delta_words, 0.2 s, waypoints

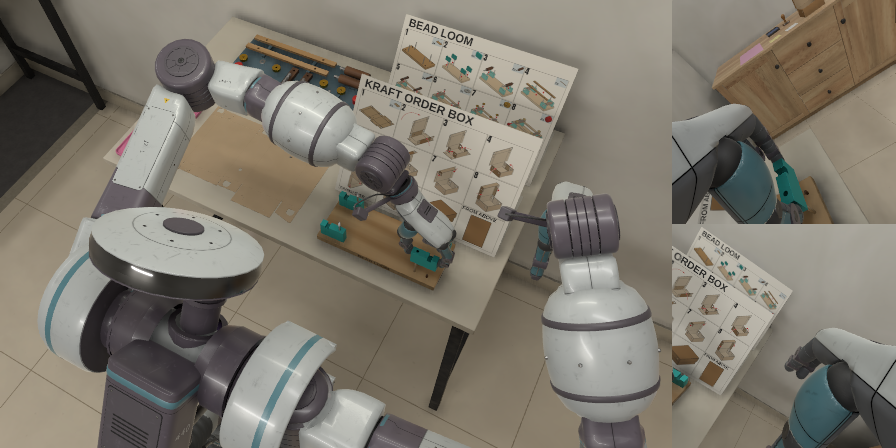R 331 941 547, -1 100 0, 47 0 88, 119, tips 21 -14 152, 30 130 154, 6 130 155. L 138 1159 639, 0 100 -1, -88 1 48, 34, tips 21 -21 153, 21 -95 154, 9 -56 79. Base. Camera 2068, -4 85 53, 100 5 0

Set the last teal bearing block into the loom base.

Rt500500500i500500500 L down 1 close 15t501480497i502519497m500500500 B500500500
